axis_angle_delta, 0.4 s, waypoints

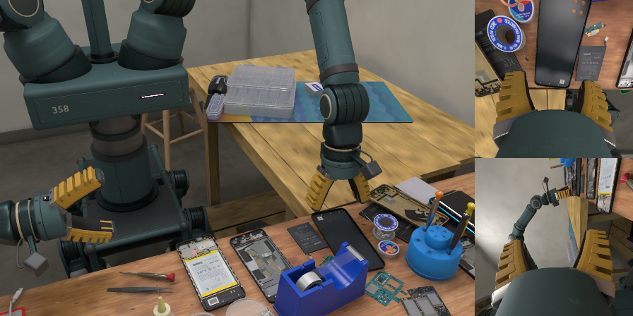R 581 -57 145, 0 100 0, 0 0 -100, 75. L 613 365 57, 16 -2 -99, -11 -99 0, 70. Camera 1128 -37 566, -78 29 -55, 35 94 0

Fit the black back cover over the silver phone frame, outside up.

right position: 0.0 0.0 0.0; gripper: 7.4
left position: 0.1 0.0 -4.6; rotation: -0.56 0.22 0.80 0.1; gripper: 6.9
